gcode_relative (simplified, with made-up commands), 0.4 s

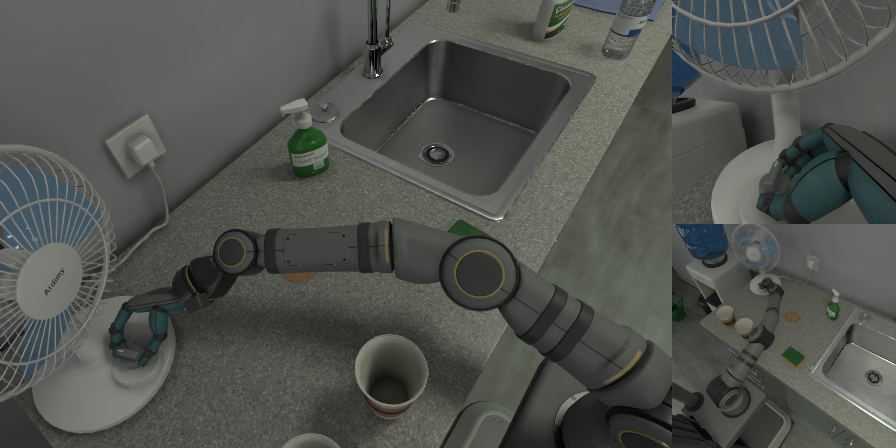R 657 327 961, -16 79 -60, 94 30 14, 24, tips 14 21 104, 19 58 105, 4 57 105. Camera 252 310 1542, 42 -45 -79, -79 -61 -7

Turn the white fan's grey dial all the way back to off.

G91 G1 X-0.1 Y0.0 Z0.0 A0.0 B0.0 C0.0 S8.8
